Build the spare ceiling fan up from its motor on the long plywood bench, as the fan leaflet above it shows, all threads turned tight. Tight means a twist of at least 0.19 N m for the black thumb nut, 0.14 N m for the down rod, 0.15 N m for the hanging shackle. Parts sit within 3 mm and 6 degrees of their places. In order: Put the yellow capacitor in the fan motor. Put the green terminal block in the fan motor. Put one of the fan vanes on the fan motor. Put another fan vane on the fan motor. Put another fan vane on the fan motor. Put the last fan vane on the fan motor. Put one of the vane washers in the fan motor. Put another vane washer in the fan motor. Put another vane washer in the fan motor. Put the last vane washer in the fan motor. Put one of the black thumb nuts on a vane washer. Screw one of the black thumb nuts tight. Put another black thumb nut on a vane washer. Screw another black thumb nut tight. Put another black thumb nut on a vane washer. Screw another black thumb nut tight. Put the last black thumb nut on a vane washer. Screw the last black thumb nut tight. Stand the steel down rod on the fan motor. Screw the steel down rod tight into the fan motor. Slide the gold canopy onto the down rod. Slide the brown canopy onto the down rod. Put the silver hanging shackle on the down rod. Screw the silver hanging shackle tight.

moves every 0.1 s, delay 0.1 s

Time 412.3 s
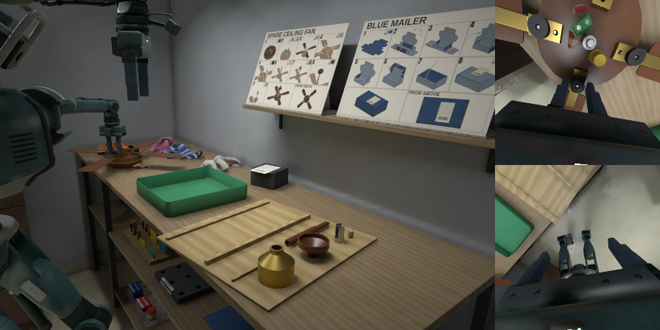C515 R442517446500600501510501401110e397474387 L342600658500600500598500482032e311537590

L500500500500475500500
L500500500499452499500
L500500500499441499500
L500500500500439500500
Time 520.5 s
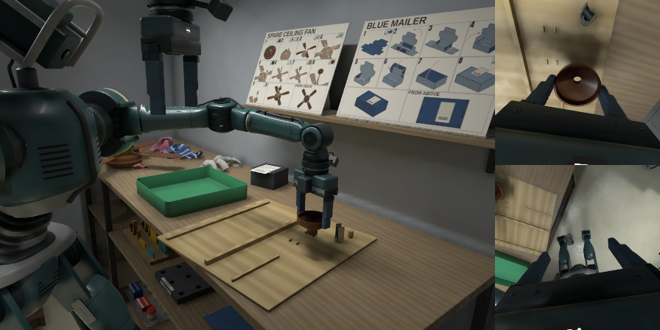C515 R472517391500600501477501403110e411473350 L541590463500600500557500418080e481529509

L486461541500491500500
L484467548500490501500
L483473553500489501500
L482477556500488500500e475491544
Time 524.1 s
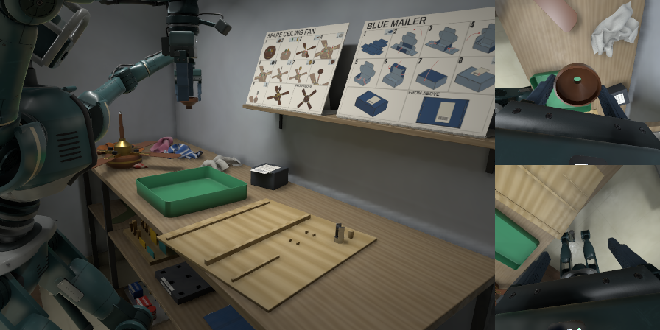C515 R467516447500600501509500400110e422473388 L433537637500600499597500525080e379513595

B498504509
B497509517
L499500501500499500500 B494518531
B490525543
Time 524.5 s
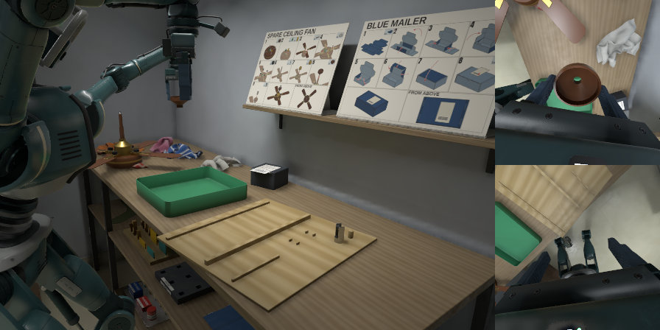C515 R466517453500600501514501401110e423473394 L423536642500600500595500530080e371513598

B488530552
B487532557
B486532558
B487531556
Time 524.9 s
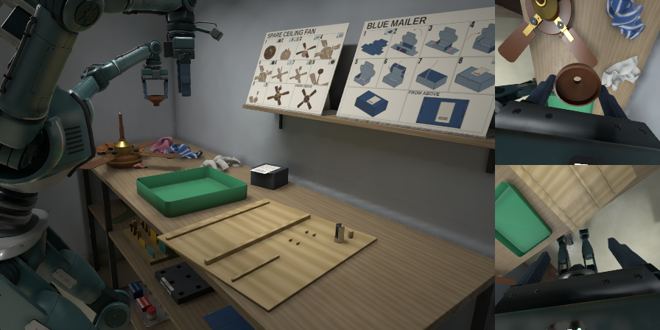C515 R459517484500600501530501405110e426473420 L385536663500600500589500546080e338513612

B488528550
B491523542
B493517530
B497510517
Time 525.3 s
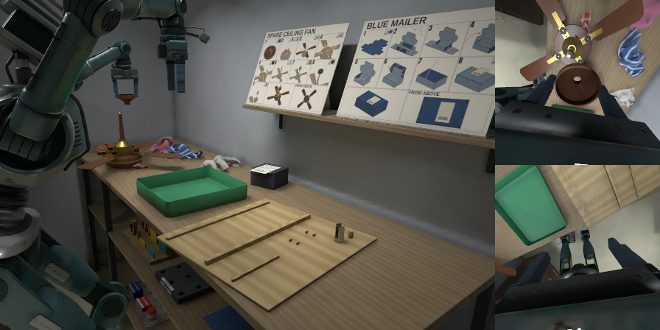C515 R448516508500600501543501410110e426473439 L351536675501600500581500558080e314513617

hold
hold
hold
hold
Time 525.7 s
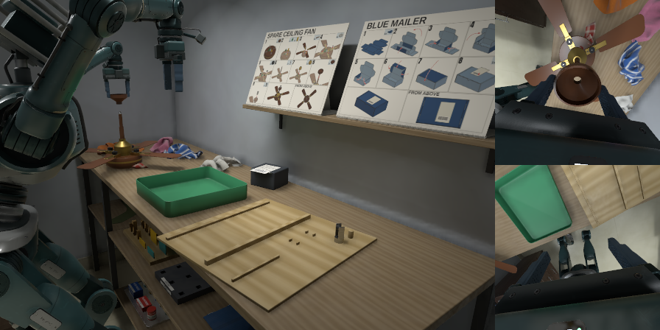C515 R447517511500600501545501410110e426473440 L347536676500600500580500559080e312513617

hold
hold
hold
L502505501
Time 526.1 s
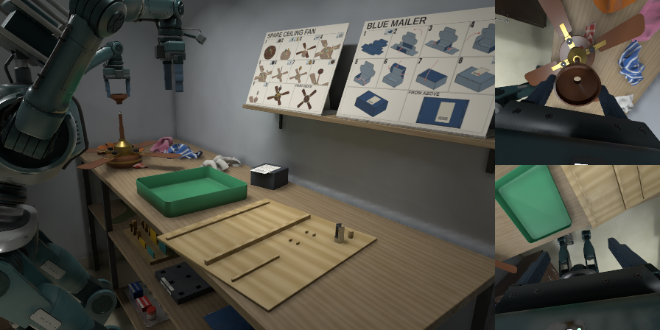C515 R447517511500600501545501410110e426473440 L347536676500600500580500559080e312513617

L504510502
L503512502500501500500
L501509501
L500505500
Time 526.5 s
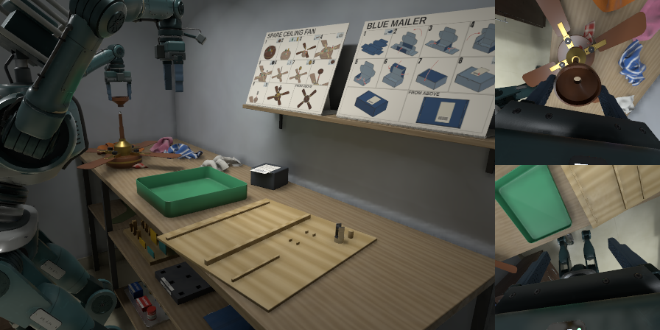C515 R447517511500600501545501410110e426473440 L348540677500600500581500559080e311515618

hold
hold
hold
L498507499500499500500e496512502
L495514498500497500500e492519503
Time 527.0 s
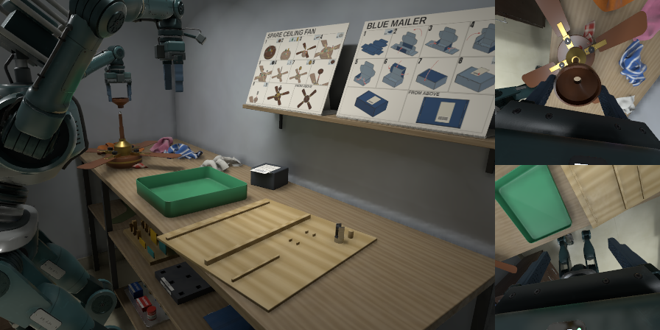C515 R447517511500600501545501410110e426473440 L348541676500600500581500559080e311515618

L495516499
L498512500
L501506500
hold
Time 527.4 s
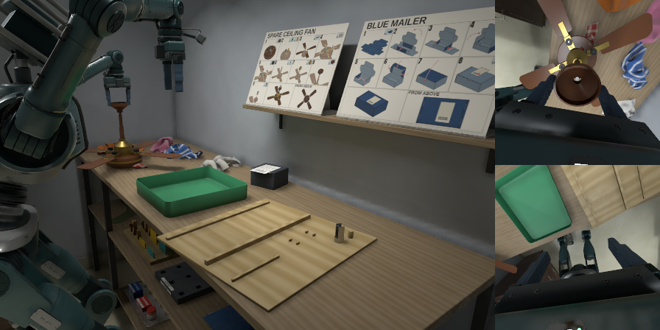C515 R447517511500600501545501410110e426473440 L346547676500600500579500561080e308522619

L500500500
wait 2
L500504499
L500507499
hold
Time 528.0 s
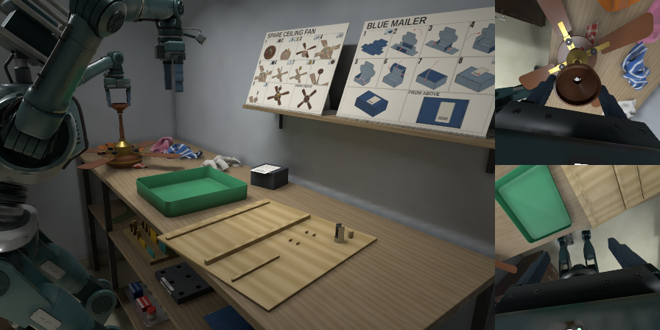C515 R447517511500600501545501410110e426473440 L346548676500600500579500561080e308522619

hold
L500500500
hold
L500502500
L500511500
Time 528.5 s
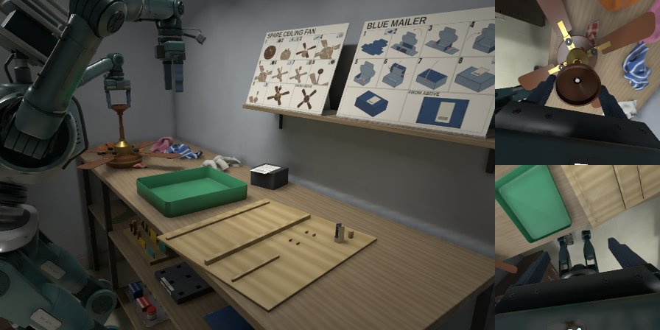C515 R447517511500600501545501410110e426473440 L346549676500600500579500561080e307523619

L500521500
L499527501
L500526501
L500521500
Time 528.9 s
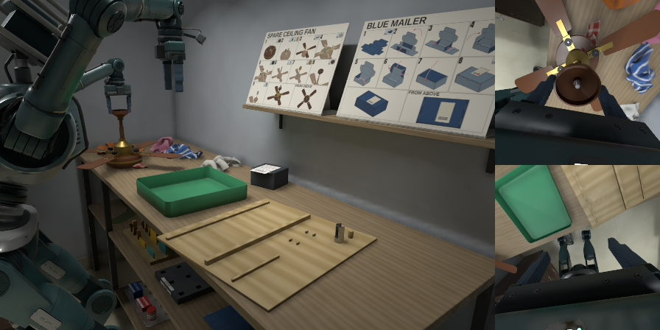C515 R447517511500600501545501410110e426473440 L346558676500600500579500561080e305528619

L500516500
L500508500
hold
L500501500
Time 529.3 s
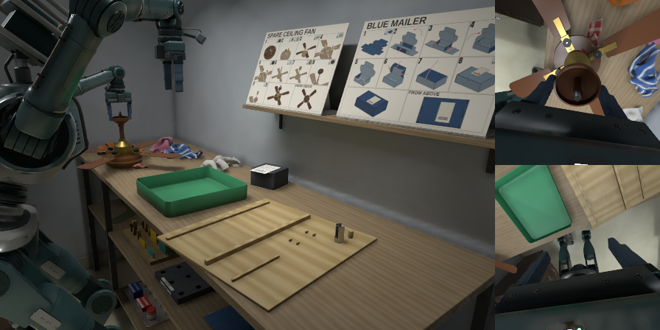C515 R447517511500600501545501410110e426473440 L346563676500600500579500561080e304530618

hold
L500501500500500500515
hold
hold
hold
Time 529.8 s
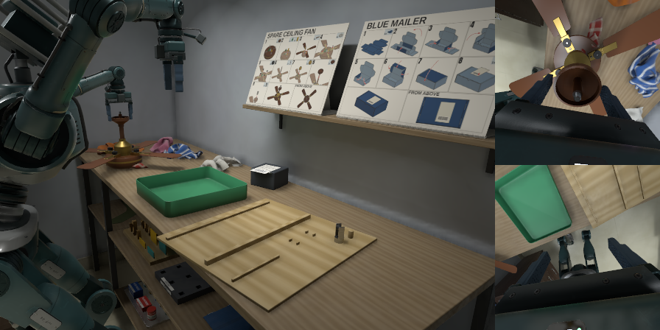C515 R447517511500600501545501410110e426473440 L346564676500600500579500561094e303530618

hold
hold
L500488500
L500476500
L500470499
